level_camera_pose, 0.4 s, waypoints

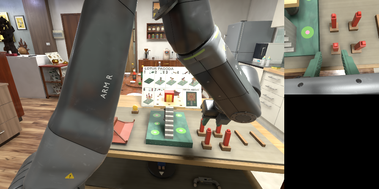R 259 286 474, 7 83 55, 99 0 -12, 40. Base. Camera 1299, 0 34 94, 100 0 0
R565571369507583555599500488040 B500500500

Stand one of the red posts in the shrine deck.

R567577368507584554599500488040
